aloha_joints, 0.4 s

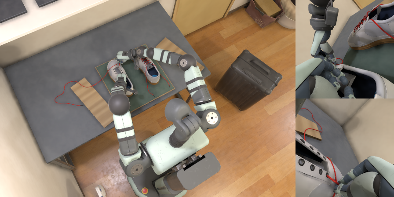R joints 106 14 40 65 -1 -17 -58, 666 -32 846, 11 21 -97, 66 71 23, 0, tips 12 35 105, 15 42 105, 5 37 56, -8 35 50. L joints 138 -10 15 110 -7 17 -10, 532 11 857, 10 -10 -99, -87 47 -14, 0, tips 15 -30 91, 16 -48 92, 5 -36 63, -8 -34 56. Torso joints 638. Base. Camera -30 280 2260, 27 -23 -94, -51 -86 6
[2.404, -0.172, 0.265, 1.912, -0.122, 0.288, -0.182, 0.00, 0.015, -0.030, 0.091, 0.016, -0.048, 0.092, 0.005, -0.036, 0.063, -0.008, -0.034, 0.056, 1.854, 0.253, 0.705, 1.143, -0.010, -0.291, -1.011, 0.00, 0.012, 0.035, 0.105, 0.015, 0.042, 0.105, 0.005, 0.037, 0.056, -0.008, 0.035, 0.050, 0.638, 0.000, 0.000, 0.000]

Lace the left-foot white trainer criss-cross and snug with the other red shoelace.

[2.408, -0.170, 0.264, 1.907, -0.123, 0.280, -0.183, 0.00, 0.015, -0.030, 0.091, 0.016, -0.048, 0.092, 0.005, -0.036, 0.062, -0.008, -0.033, 0.055, 1.863, 0.254, 0.705, 1.167, -0.007, -0.275, -1.008, 0.00, 0.014, 0.043, 0.103, 0.015, 0.036, 0.103, 0.005, 0.037, 0.056, -0.008, 0.035, 0.050, 0.638, 0.000, 0.000, 0.000]
